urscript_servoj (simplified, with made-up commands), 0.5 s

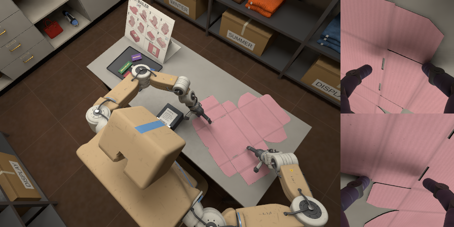R joints 96 47 -122 95 -44 -1 46, 454 -306 25, 23 21 -95, -5 98 20, 78, tips 0 -49 146, 0 46 147. L joints 77 17 -91 87 -58 -12 61, 434 35 35, 15 -41 -90, 6 91 -40, 74, tips 0 45 146, 0 -46 147. Torso joints 493. Base. Camera 41 -187 1125, 24 33 -91, 67 -74 -9
right: servoj([1.6834, 0.8239, -2.1218, 1.6644, -0.7703, -0.0141, 0.8009])
right: rq_move(96)
right: set_thumb([0.000, -0.049, 0.146])
right: set_index([0.000, 0.046, 0.147])
left: servoj([1.3506, 0.3047, -1.5879, 1.5134, -1.0047, -0.2024, 1.0663])
left: rq_move(106)
left: set_thumb([0.000, 0.045, 0.146])
left: set_index([0.000, -0.046, 0.147])
set_torso([0.493])
set_base([0.000, 0.000, 0.0000])

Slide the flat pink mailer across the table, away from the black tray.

right: servoj([1.7339, 0.9828, -2.1552, 1.8286, -0.9441, 0.0984, 0.8134])
right: rq_move(99)
right: set_thumb([0.000, -0.047, 0.146])
left: servoj([1.2650, 0.3394, -1.5498, 1.7550, -1.0123, -0.1973, 1.2760])
left: rq_move(102)
left: set_thumb([0.000, 0.047, 0.146])
set_base([0.000, 0.000, -0.0001])
